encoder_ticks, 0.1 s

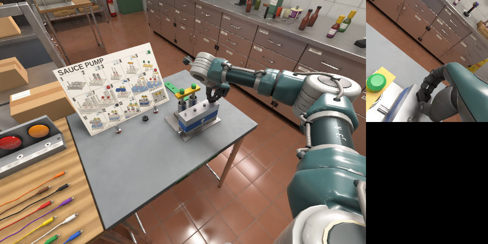R joints 81 56 -88 89 50 -94 108, 590 -375 985, 1 2 -100, 28 -96 -1, 22, tips 13 29 124, 24 66 125, 6 65 125, -10 42 56, -22 42 51. Torso joints 751. Base. Head -23 49. Camera 125 -35 1469, 61 -26 -75, -39 -92 0
2965,2684,1046,3059,2616,975,3272,22,13,29,124,24,66,125,6,65,125,-10,42,56,-22,42,51,751,0,0,2048,1787,2602

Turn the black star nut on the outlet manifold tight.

2968,2648,1041,3009,2641,921,3349,6,21,53,115,22,53,121,6,55,121,-11,42,56,-21,41,51,752,0,0,2048,1786,2601
